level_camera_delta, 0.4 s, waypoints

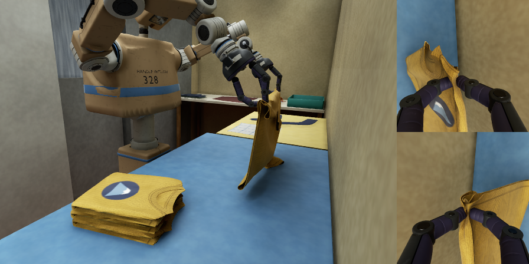R 174 72 625, 60 74 -30, -66 67 33, 1, tips 0 -2 144, 0 16 145. L 340 73 1012, 60 74 -30, 66 -67 -33, 0, tips 0 -2 143, 0 -18 144. Base. Camera 1169, 1 26 97, 100 -2 0

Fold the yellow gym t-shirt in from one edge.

R508504496500500499499t500526481i500460475 L506502498500500499500t500475482i500537478 B500500500
